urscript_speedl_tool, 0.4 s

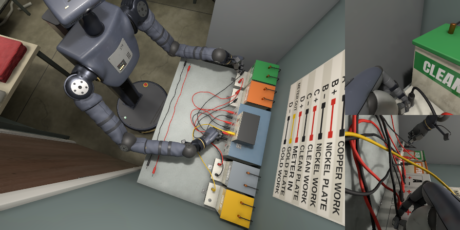R 221 913 115, 81 57 -13, 30 -21 93, 0, tips 19 37 124, 17 53 124, 6 44 66, -10 41 59, -22 41 53. L 373 921 518, 41 82 -41, -71 1 -70, 0, tips 16 -41 123, 17 -51 125, 6 -44 66, -10 -41 58, -21 -41 53. Base. Camera 975, -5 97 26, 100 5 0

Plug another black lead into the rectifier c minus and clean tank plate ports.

speedl(in_tool([0.011, 0.000, 0.006, 0.00, 0.01, 0.00]), a=5) # right
rq_move(254) # right
set_thumb([-0.004, -0.027, 0.005]) # right
set_index([-0.006, 0.028, 0.007]) # right
set_middle([0.000, 0.000, 0.004]) # right
set_ring([0.000, -0.003, 0.011]) # right
set_little([-0.001, 0.001, 0.006]) # right
speedl(in_tool([0.017, -0.004, 0.003, 0.00, -0.02, 0.00]), a=5) # left
rq_move(255) # left
set_thumb([-0.003, 0.037, 0.008]) # left
set_index([-0.008, -0.042, 0.010]) # left
set_middle([0.000, 0.000, 0.011]) # left
set_ring([0.001, 0.001, 0.005]) # left
set_little([0.001, 0.002, 0.011]) # left
set_base([0.001, 0.000, 0.002])
